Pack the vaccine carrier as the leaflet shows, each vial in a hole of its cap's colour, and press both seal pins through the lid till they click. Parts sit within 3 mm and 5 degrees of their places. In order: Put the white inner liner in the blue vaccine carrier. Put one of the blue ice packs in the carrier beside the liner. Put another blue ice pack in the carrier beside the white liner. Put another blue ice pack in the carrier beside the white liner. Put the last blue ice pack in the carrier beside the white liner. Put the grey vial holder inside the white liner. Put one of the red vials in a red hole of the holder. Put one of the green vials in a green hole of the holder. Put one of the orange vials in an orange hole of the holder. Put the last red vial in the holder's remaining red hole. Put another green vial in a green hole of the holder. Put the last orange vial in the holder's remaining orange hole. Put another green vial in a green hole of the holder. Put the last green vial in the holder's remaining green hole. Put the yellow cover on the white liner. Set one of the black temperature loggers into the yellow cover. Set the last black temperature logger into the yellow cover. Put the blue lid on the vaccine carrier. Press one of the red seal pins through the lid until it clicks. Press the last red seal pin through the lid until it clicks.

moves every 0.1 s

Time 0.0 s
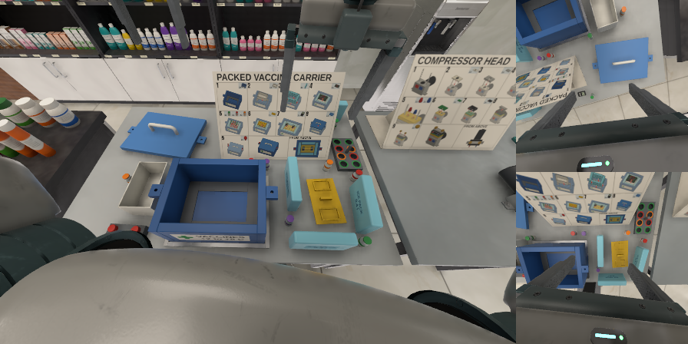C558 R530561324500600500598500482128e612506306 L433555386500600500402500518128e380503321

R501499499 L501499499
hold
R501500499
Re501499502 L501499498e501497503
Re501497503 Le499495503
R501500498e502495504 Le498492503
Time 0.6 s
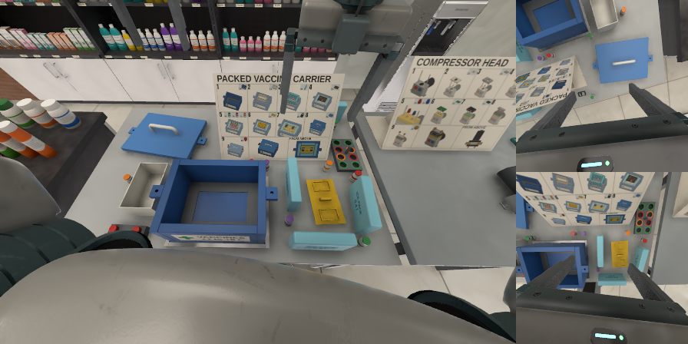C558 R530563324500600500598500482128e612507307 L433557386500600500402500518128e380504321

Re502494505 Le498491503
Re502493505 L501500499e497489503
Re502491506 Le497487504
Re502491506 Le497486504
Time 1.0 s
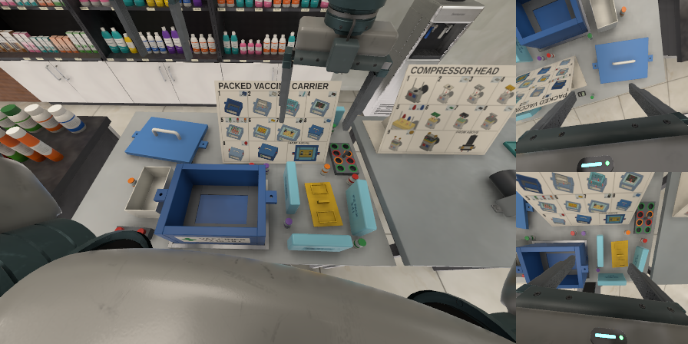C558 R530570323500600500598500482128e612511308 L433564386500600500402500518128e378507322

Re502490506 Le497485504
Re502490506 Le497485504
Re502490506 Le497484504
Re502490506 Le497484505
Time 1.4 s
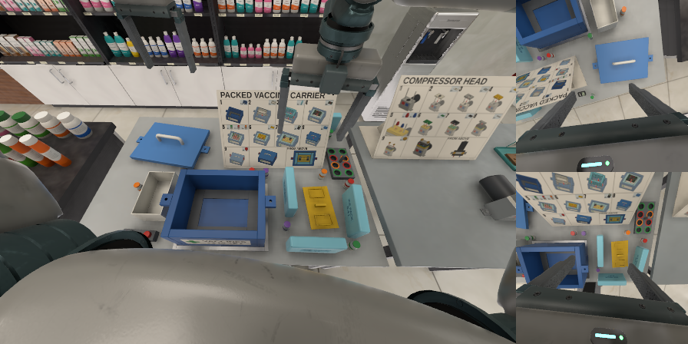C558 R530578323500600500598500482128e613516310 L434572386500600500402500518128e377510322

Re502489506 Le497483505
Re502489506 Le498483505
Re501489506 Le498483505
Re501491505 Le499484505
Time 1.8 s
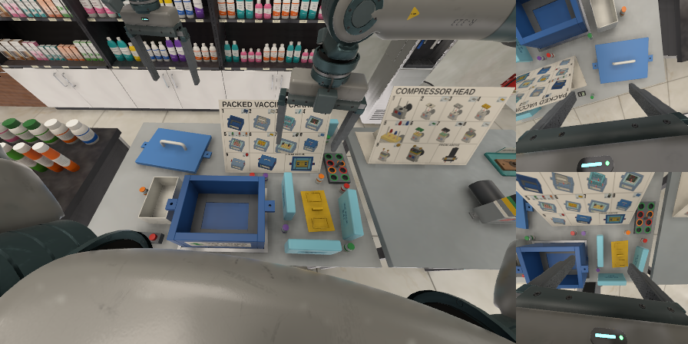C558 R530587323500600500598500482128e613520311 L433580386500600500402500518128e375513323

Re501491505 L501498498e499485504
Re501493504 Le500487504
R500498498e501494503 Le500489504
Re500496503
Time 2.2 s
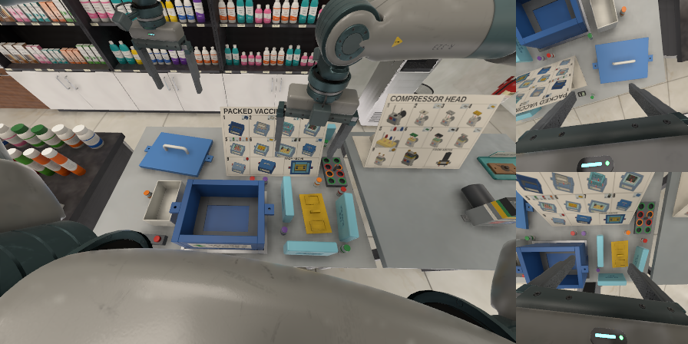C558 R530594323500600500598500482128e614525313 L434588386500600500402500518128e375517324

hold
hold
hold
hold
B499500500
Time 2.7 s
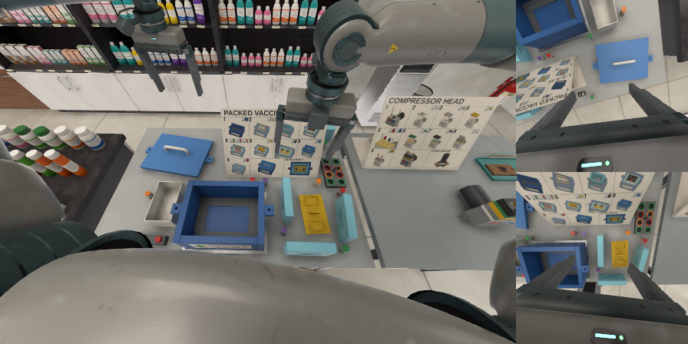C558 R529596323500600500598500482128e614526313 L433590386500600500402500518128e374517324

B491503500
B476509501
B463514501
B459515501
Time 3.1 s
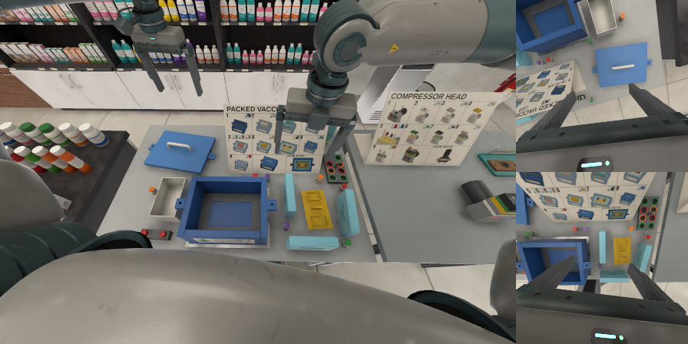C558 R529596322500600499598500482128e611526308 L433590384500600499402500518128e371517319

B464513501
B476508501
hold
hold
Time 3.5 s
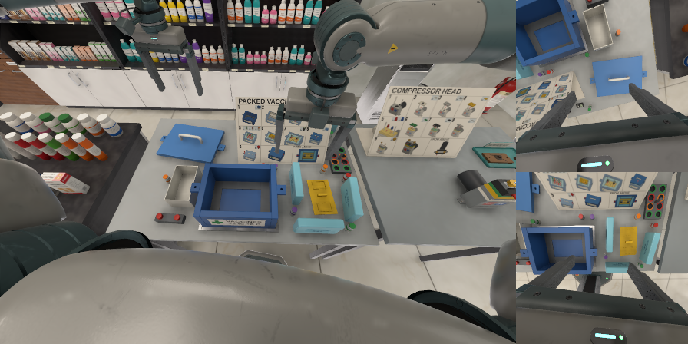C557 R530595325501600501598500482128e616527316 L434590387501600500402501518128e377517328

hold
hold
hold
hold
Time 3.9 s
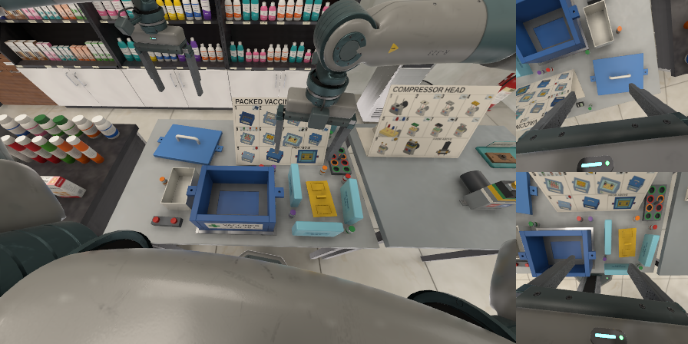C558 R529596323500600500598500482128e613526312 L433590385500600500402500518128e374517323

hold
hold
R503501502
hold
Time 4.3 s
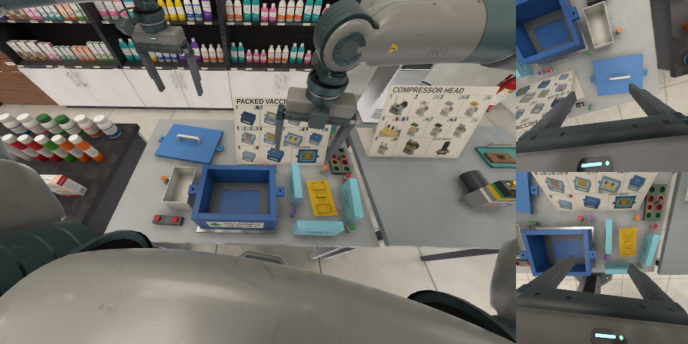C558 R530596323500600500598500482128e614526313 L434590386500600500402500518128e375517324

hold
hold
hold
L501498499
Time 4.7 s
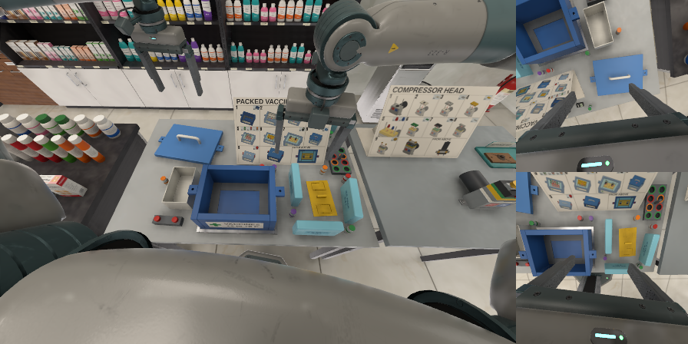C558 R530596323500600500598500482128e614526313 L433590386500600500402500518128e374517324

R506503498 L500503495500500500486
R516508496 L498511487500499500500
R531517492 L494523475500498500500
R549527488 L490537461500497500500
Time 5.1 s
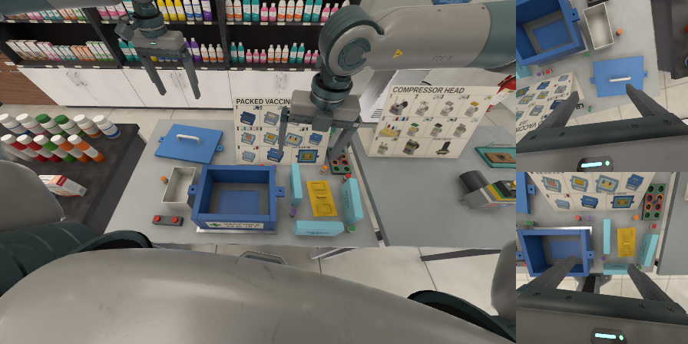C558 R533598323500600500598500482128e617528311 L433593383500600500402500517114e372519322

R563536485e558530461 L488549449500496500500
R572542483e565533450 L486557441500495500500
R576544482 L485560437500495500500
R578545481 L484561436500495500500
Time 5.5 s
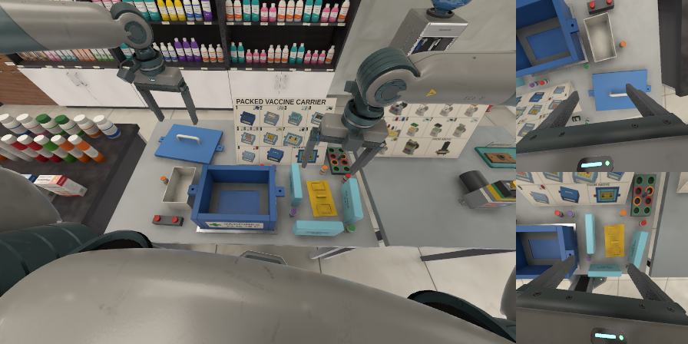C558 R553610319499600500598501482128e636538297 L428610367500600500401500513114e362527315

R578545481 L484562436500495500500
R576546482 L484562436500495500500
R566544484e539525437 L484562437499495500500
R548541488 L484561439499495499500
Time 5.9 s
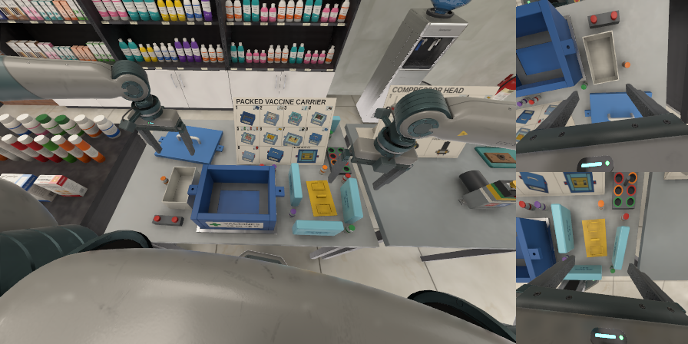C558 R576625314499600500598501482128e652548276 L423629348500600501400499507114e352538307

R529533492 L486557447
R513521496 L490549462500497499500e488529484
L494537477e496524493
L497522488500499500500e499516498
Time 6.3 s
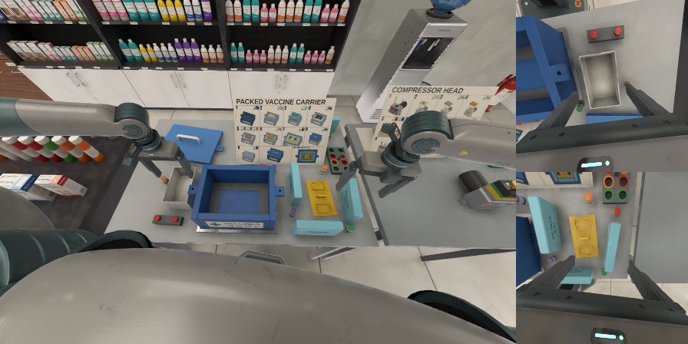C558 R584633312500600500598500482128e656552269 L419646335500600500400500504114e347548301

hold
hold
L500500498
hold
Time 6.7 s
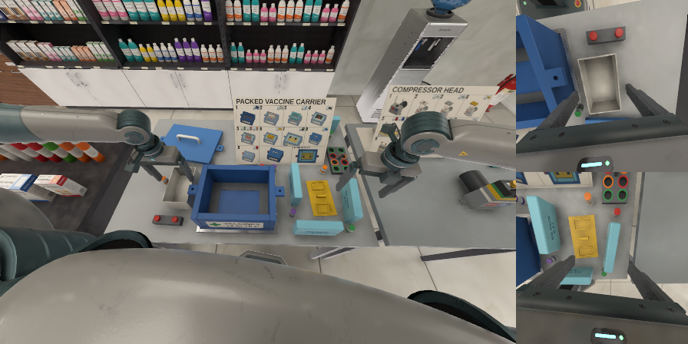C558 R584633312500600500598500482128e656552269 L419648333500600500400500503114e347549300

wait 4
L501498499
hold
hold
L500499499
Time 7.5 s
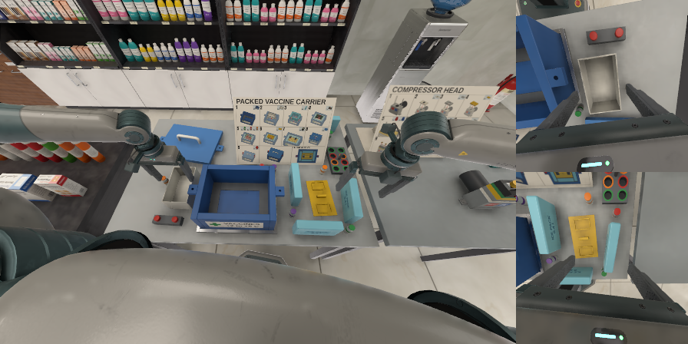C558 R584633312500600500598500482128e656552269 L419648333500600500400500503114e347549300

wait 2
L500503498
L501507498
L501512498
L501516498
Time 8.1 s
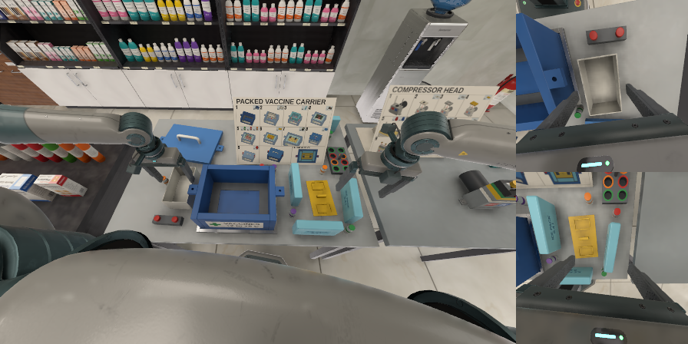C558 R584633312500600500598500482128e656552269 L419651333500600500400500503114e347550301

L500522498e504513505
L500528498
L500527499
L500523499
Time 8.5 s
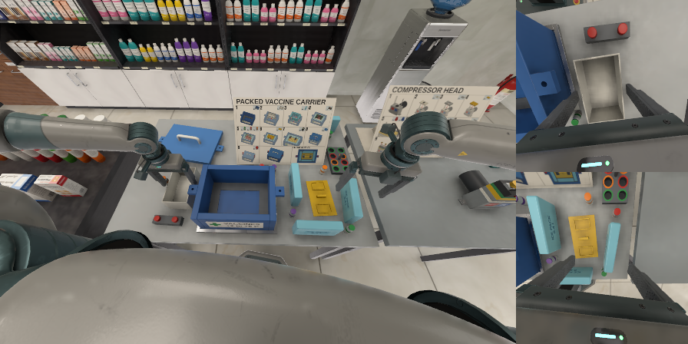C558 R584633312500600500598500482128e656552269 L419659333500600500400500503114e349554302

L501514499
hold
hold
L500500499500500500479
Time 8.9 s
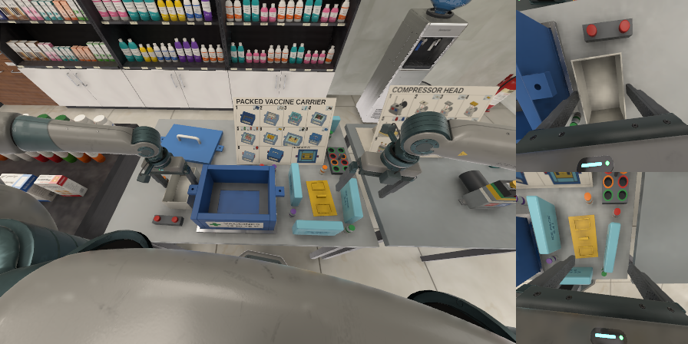C558 R584633312500600500598500482128e656552269 L419662333500600500400500503111e349555303

hold
hold
R500499499
L500499499500500500493
L500499499500500500504
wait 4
L500488499
L500474499
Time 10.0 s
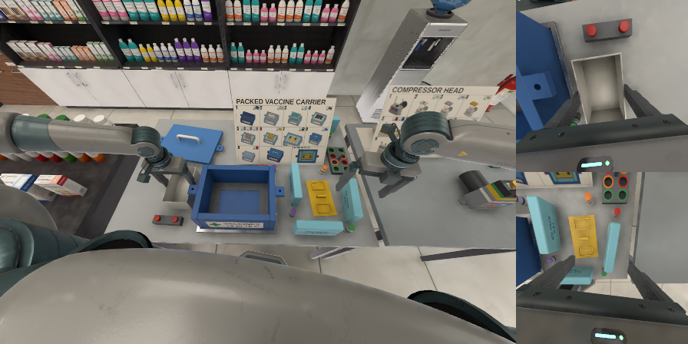C558 R584633312500600500598500482128e656552269 L419662333500600500400500503097e349555303

L500453499
L500435499
L500422499
L502416499
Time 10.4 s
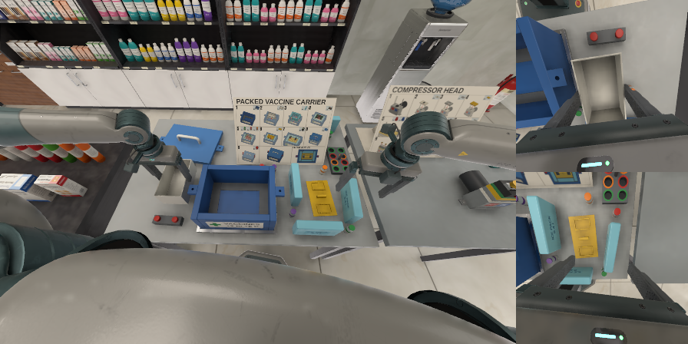C558 R584633312500600500598500482128e656552269 L419648333500600500400500503097e346551298

R501499499 L508418497500503500500e497476493
L516426495500508500500e504474505
L527444492500519501500
L537464490500529501500
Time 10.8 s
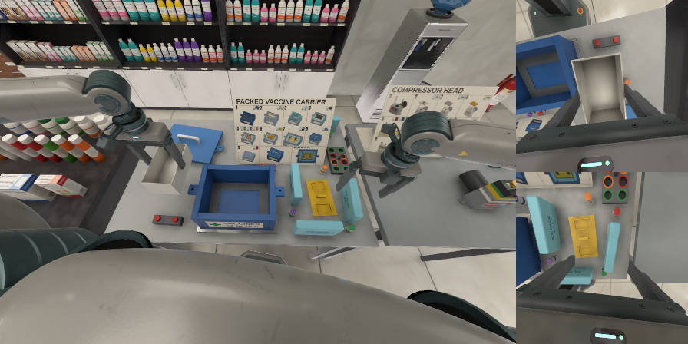C558 R584633312500600500598500482128e656552269 L423621332500600500401500510097e346543297

L545481488500536501500
L551492487500540500500
L554497486499541500500
L556500485499542499500e547485554
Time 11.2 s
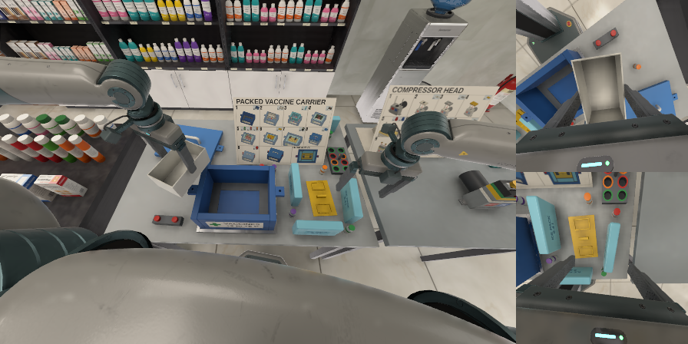C558 R584633312500600500598500482128e656552269 L437617329499600500413499549097e355538311

L556501485500542499500
L556503485500542499500
L556504485500542499500
L555506485500542500500
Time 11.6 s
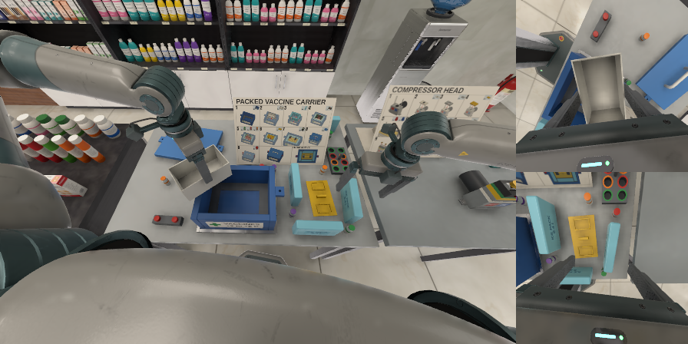C558 R584633312500600500598500482128e656552269 L454618324500600500443500582097e372534328

L553509486500542500500
L550513487500541500500e562503539
L546522488500537499500e557510534
L540533489500531499500
